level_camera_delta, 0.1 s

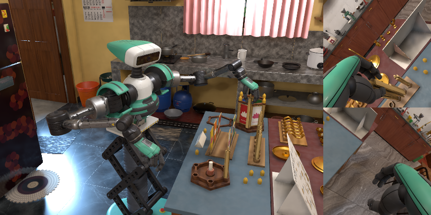R -51 700 989, -1 100 0, 95 1 -31, 34, tips 15 22 124, 24 71 125, 6 71 125, -10 40 66, -21 39 60. L 493 635 1516, 5 100 2, -81 3 59, 17, tips 16 -31 125, 21 -65 125, 3 -61 127, -10 -41 66, -22 -39 60. Base. Camera 1031, -1 40 92, 100 2 0

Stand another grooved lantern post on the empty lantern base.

R500500500500500500501t500500500i500500500r500500500l501500499 L460519465500515501485t499495499i500500500m501505498r500500500l500501499 B500500500
